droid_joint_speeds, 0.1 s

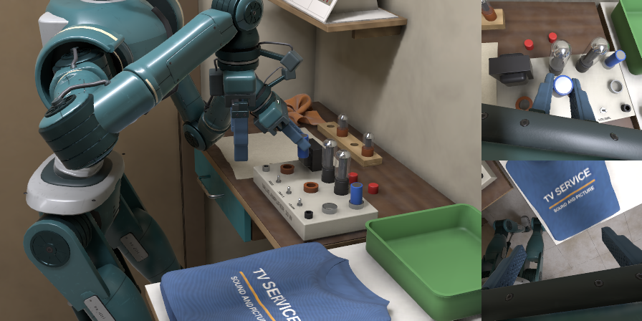R joints 103 76 -73 121 -70 113 -140, 330 -330 1119, 0 1 -100, 16 -99 -1, 110. L joints 21 9 -45 130 -15 -110 44, 424 87 943, 69 9 -72, 11 -99 -1, 23. Torso joints 400. Base. Camera 457 -1409 1567, -10 91 -41, 99 11 -1

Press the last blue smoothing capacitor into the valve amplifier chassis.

[0.01, 0.00, 0.01, -0.01, 0.01, 0.01, 0.00, 0.00, 0.27, -0.47, -0.23, -0.67, -0.09, 0.06, 0.22, 1.00, -0.006, 0.000, 0.000, 0.00]
